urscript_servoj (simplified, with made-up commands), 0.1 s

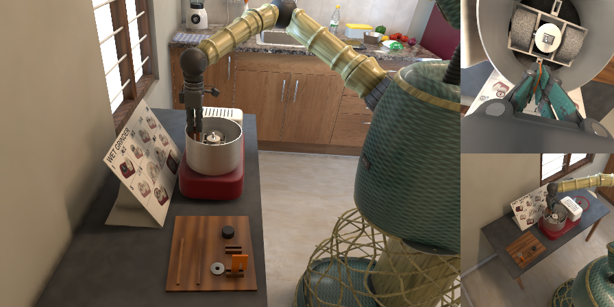R joints 123 42 58 103 112 77 -126, 740 -198 244, -1 0 -100, 4 100 0, 5. Torso joints 542. Base. Camera 651 792 803, -4 -83 -56, -100 1 5
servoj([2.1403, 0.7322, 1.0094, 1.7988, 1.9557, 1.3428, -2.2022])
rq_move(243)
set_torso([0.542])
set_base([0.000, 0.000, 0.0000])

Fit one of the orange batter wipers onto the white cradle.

servoj([2.1361, 0.7316, 1.0077, 1.8006, 1.9521, 1.3378, -2.1999])
rq_move(255)
set_base([0.000, 0.000, -0.0002])
